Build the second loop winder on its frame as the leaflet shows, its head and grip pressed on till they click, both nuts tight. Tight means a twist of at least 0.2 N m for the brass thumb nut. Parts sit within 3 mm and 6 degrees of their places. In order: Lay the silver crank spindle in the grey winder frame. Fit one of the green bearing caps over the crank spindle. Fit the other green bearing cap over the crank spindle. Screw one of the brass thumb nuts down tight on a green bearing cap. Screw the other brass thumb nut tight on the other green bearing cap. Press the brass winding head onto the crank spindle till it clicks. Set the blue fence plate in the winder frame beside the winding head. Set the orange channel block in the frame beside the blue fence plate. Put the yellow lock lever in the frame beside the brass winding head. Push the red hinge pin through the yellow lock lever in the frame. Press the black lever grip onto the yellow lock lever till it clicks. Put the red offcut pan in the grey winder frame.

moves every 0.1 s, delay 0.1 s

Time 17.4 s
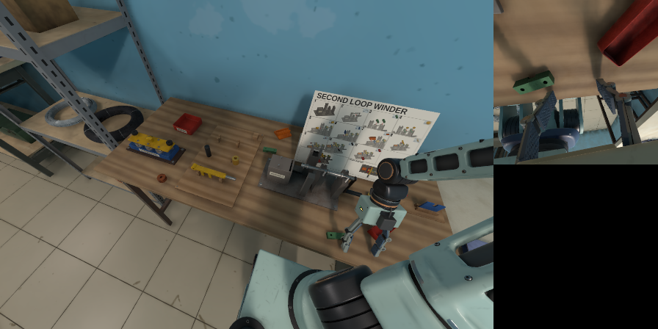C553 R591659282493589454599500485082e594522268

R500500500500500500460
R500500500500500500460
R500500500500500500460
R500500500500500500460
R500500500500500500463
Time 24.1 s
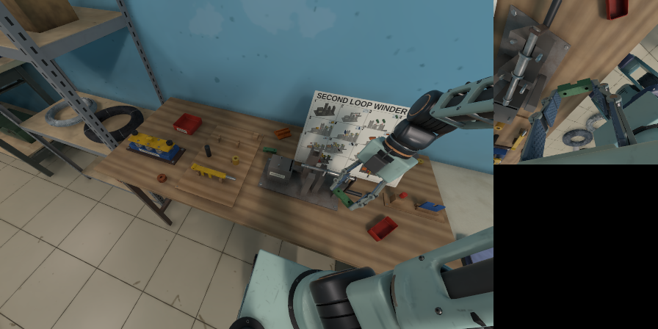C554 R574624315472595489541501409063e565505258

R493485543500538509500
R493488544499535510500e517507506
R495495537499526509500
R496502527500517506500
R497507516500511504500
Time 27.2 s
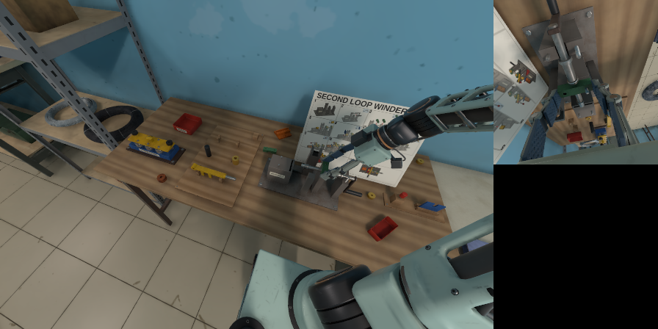C553 R570629341456589516465500406063e579512265

hold
R500500500500500500500
hold
hold
hold
R500500500500500500513
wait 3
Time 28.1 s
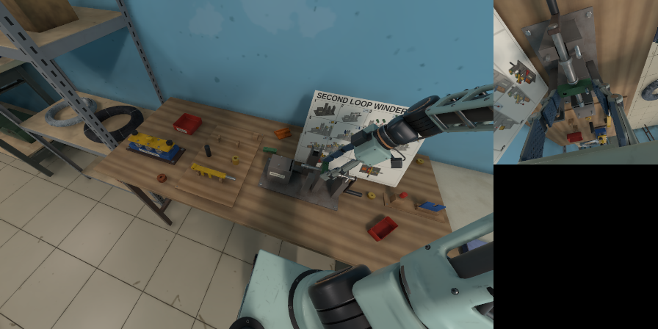C553 R570629341456589516465500406070e579512266

R501498500
R503492499
R503484499
R501478502500499500500
R496475508
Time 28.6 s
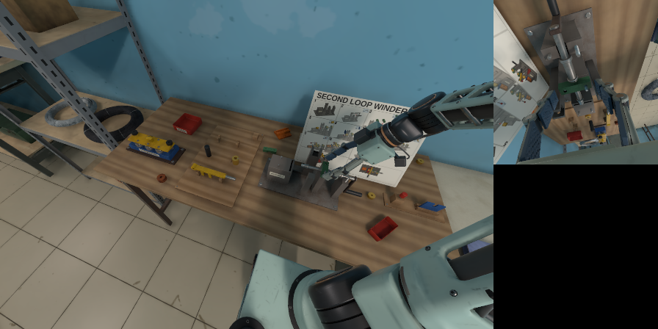C553 R571626341456589516465500406077e577511264

R488476518500499500500
R478479528500499500464
R470486536500498500500
R465495541
R464502543501498501500e508513529
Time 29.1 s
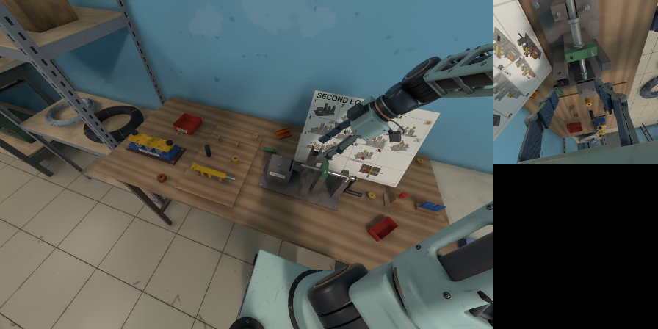C553 R562614353456589514468500405070e573510269

R463508542501497501500e509516533
R464514540e506518536
R465521539501498500500
R467527536501498500500
R470533533501498500500
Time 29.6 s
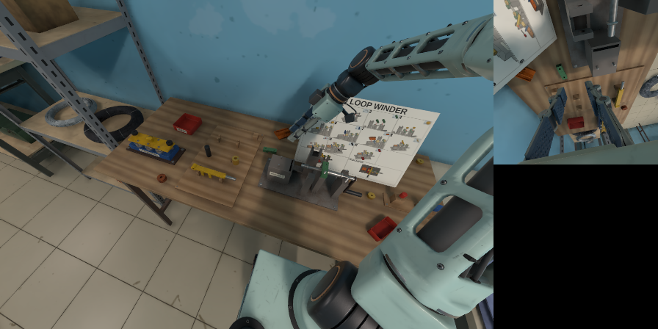C553 R542620375455589512473499404041e576520288

R473540529
R478544523502499501500
R484544516502498501500
R491539509
R495530505e503517513
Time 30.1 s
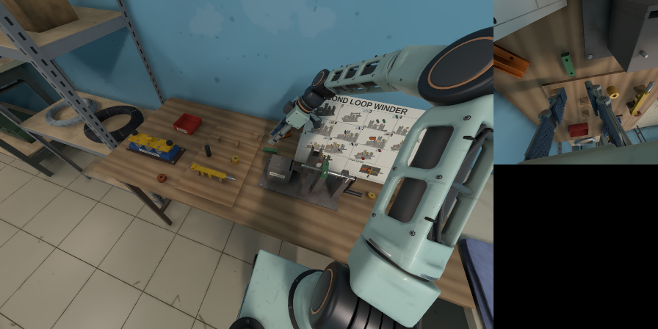C554 R528641390454588510477499403041e574535308

R498519502e504511507
R500509500e502505502
Re500501500
hold
hold
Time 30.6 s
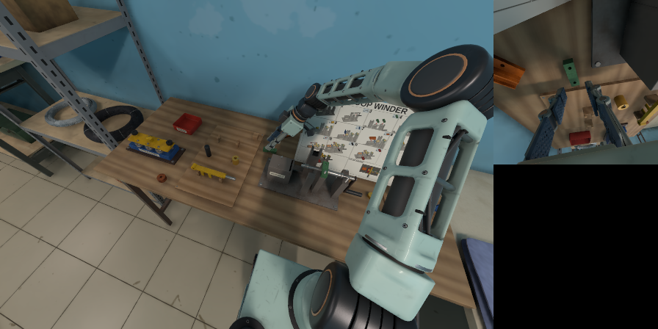C553 R527650391454588511477500403041e575540312

R499504500
R497509501
R495515501
R494518502
R495516502
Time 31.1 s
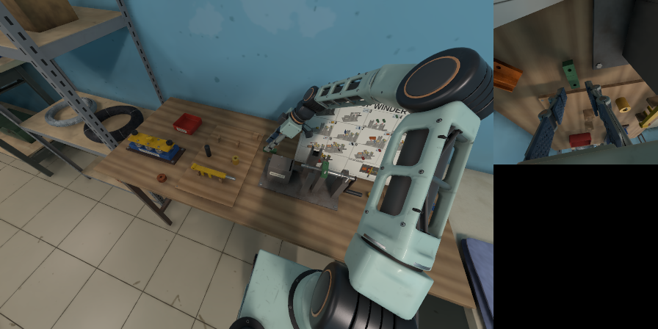C553 R526654391454588511477500403041e575542313

R497511501
R498505500
hold
hold
R500500500500500500460
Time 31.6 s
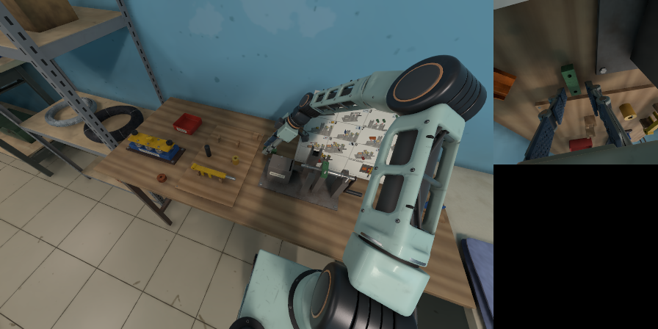C553 R524659392454588511477500403041e575545316

hold
hold
hold
hold
hold
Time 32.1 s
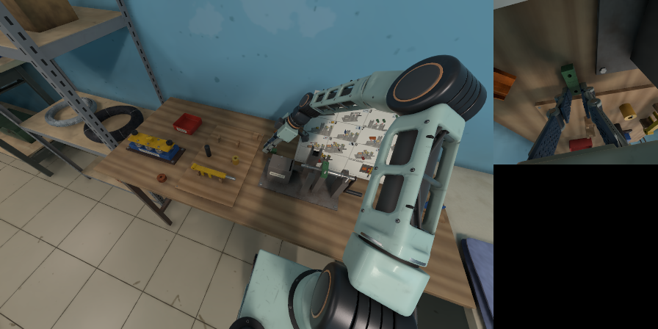C553 R524659392454588511477500403020e574545316

hold
hold
R500491500
R500481500500498499500
R503467498500494498500
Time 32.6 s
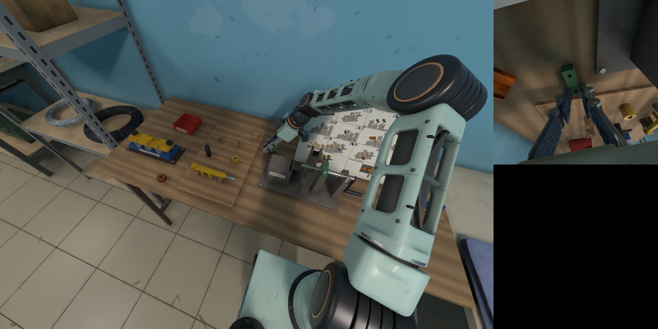C554 R524658392454588511477500403019e574544315

R507458494500489497500e498481487
R514452487501485496500e501479483
R521451481501481495500e502478480
R527455475500478495500e504480479
R531460471500477495500e506483480
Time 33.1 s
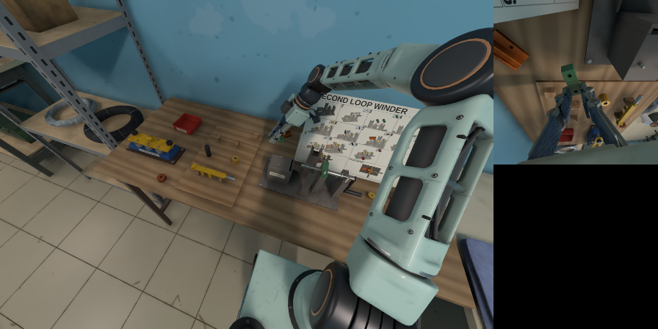C554 R530635386459591503499503400019e573533307

R535466467499475496500
R537470464498474497500
R538475463498473498500
R540479462497473499500
R540483461497473499500
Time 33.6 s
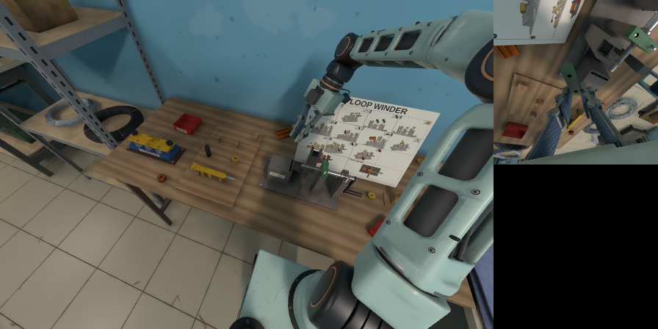C554 R548617368468593485545501411019e577525295

R541487461496474500500e512497484
R542491460496475501500
R543495459495476503500
R541501460495478503500
R538507463496481502500
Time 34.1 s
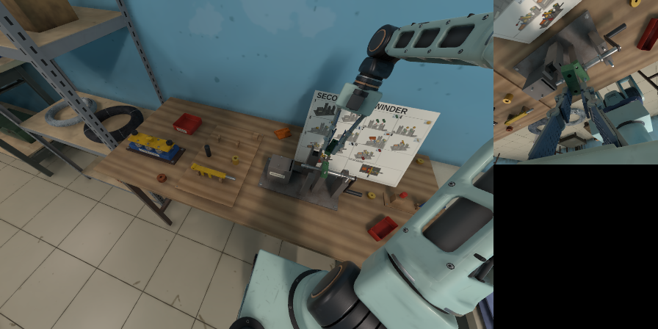C553 R570610346477591467581499441019e583522286

R531513469496485502500e513503490
R521517479497489502500
R512518489498493501500
R505515495499496501500
R502508499
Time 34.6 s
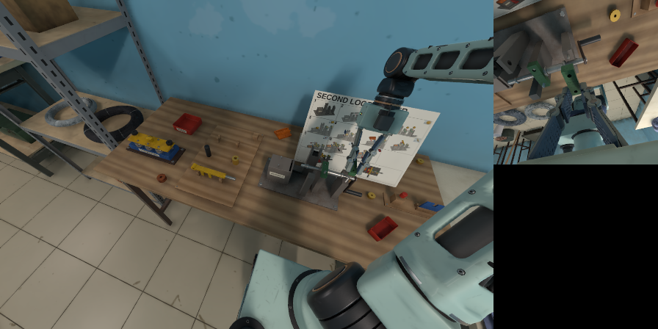C554 R584617332483588457593500463019e589524281

R500502500500499500500
hold
hold
hold
R500501500
R500503501500501500500
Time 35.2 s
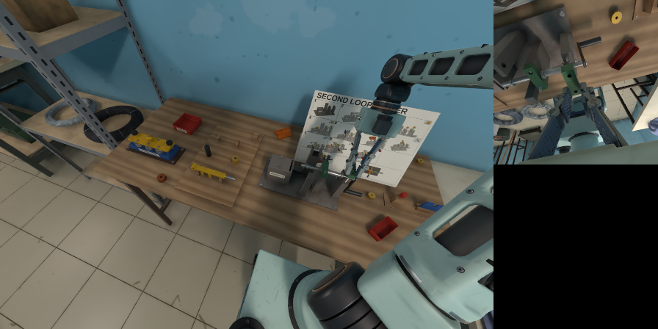C554 R585620332484588456594500465019e589524282

R500505501
R500505500
R500505500
R501505500
R500505500
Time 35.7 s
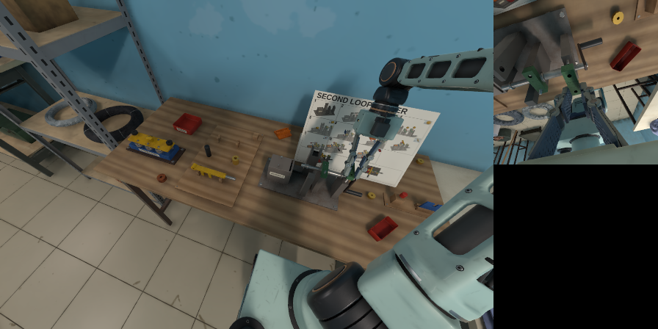C553 R585622332483588456593500464019e590525283

R500505500
R500505500
R500505500
R500505500
R500505500
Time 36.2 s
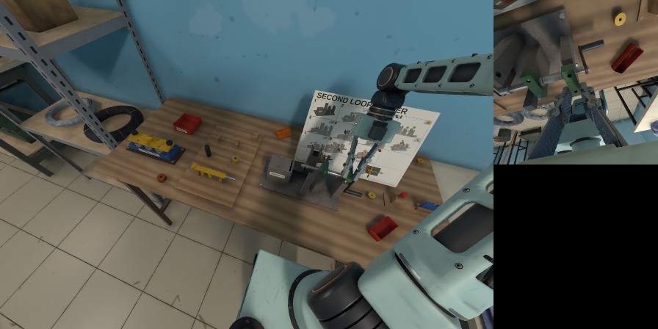C554 R585625332483588456593500464019e591526284

R500505500
R500505500
R500505500
R500504500
R500502500
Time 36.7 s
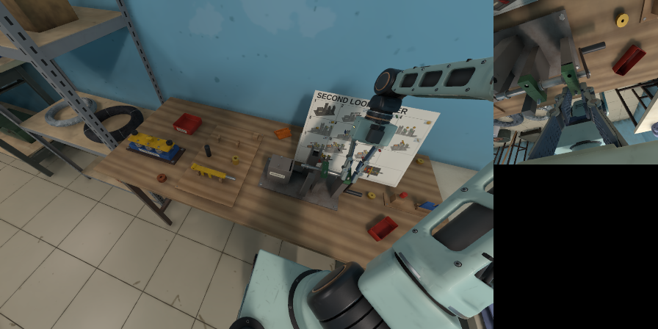C554 R585628332483588456593500464019e591527285

hold
hold
R500501500500500500511
hold
hold
hold
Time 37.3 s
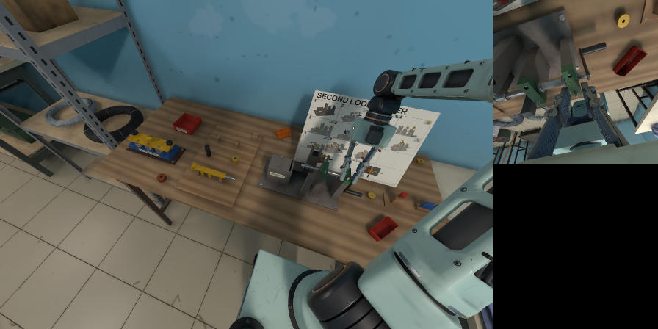C554 R585629332483588456593500464030e592528285

R500496501
R501490503
R505485505502496502500
R511482505504490504500e505499492
R521485503508481507500
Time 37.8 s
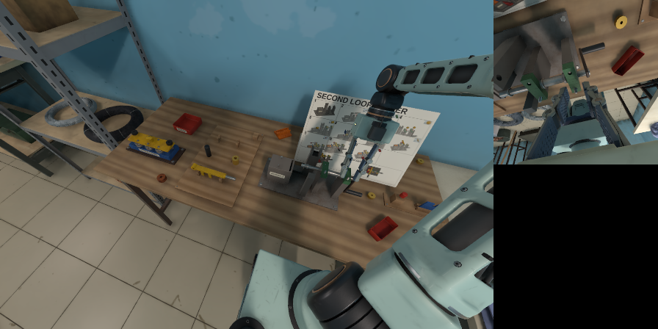C554 R586625333483589457594502467030e591527284

R532493501511471510500
R537501499513464511516
R535507498514461511500
R531510497514460509500e519506474
R530514496514459507500e520509473
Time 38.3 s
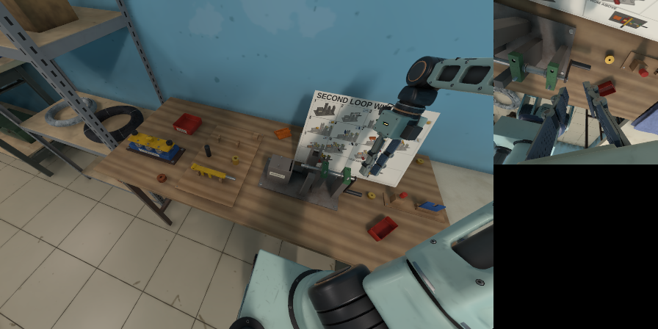C554 R602622334488594468595520523037e598528274

R527517497513460506500e519510474
R524520497512459505500e519512475
R523523497512458503500e519515475
R520527497511458502500e519517475
R516530498510460500500e518519478
